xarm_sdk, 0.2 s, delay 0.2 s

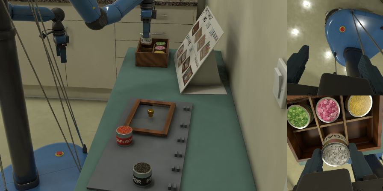R 544 -30 982, 0 0 -100, -49 -87 0, 51. L 165 215 827, 0 0 -100, 0 -100 0, 94. Base. Camera -162 -1616 1542, 35 81 -46, 92 -40 1
right.set_servo_cartesian([544.2, -29.8, 982.4, 180.0, 0.0, -29.3])
right.set_gripper_position(458)
left.set_servo_cartesian([164.9, 215.4, 827.2, 180.0, 0.0, -0.1])
left.set_gripper_position(850)
base.move(0.0, 0.0, 0.0)

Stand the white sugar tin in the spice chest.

right.set_servo_cartesian([545.8, -27.8, 963.1, 180.0, 0.0, -28.8])
right.set_gripper_position(369)
left.set_servo_cartesian([165.1, 215.7, 827.0, 180.0, 0.0, -0.1])
